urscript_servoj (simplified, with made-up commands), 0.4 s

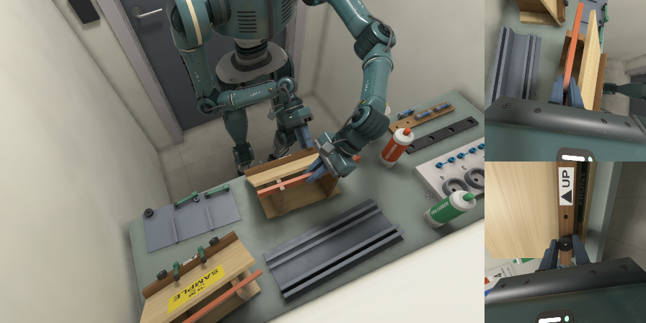R joints 9 4 -59 109 -37 -82 137, 417 11 73, 81 -4 -58, -58 -19 -79, 28. L joints 76 3 -70 48 -85 72 -54, 578 -84 194, -4 -58 -81, -100 6 1, 9. Torso joints 484. Base. Camera 839 -321 842, -51 12 -86, 38 92 -10
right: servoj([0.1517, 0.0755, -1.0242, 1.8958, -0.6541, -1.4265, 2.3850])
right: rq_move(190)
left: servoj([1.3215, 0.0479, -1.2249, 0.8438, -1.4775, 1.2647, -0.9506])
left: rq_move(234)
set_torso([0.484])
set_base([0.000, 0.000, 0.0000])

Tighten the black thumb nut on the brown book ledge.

right: servoj([0.1547, 0.0649, -1.0184, 1.8892, -0.6488, -1.4441, 2.3745])
right: rq_move(167)
left: servoj([1.3209, 0.0465, -1.2251, 0.8413, -1.4779, 1.2640, -0.9501])
left: rq_move(255)
set_base([0.000, 0.000, -0.0001])
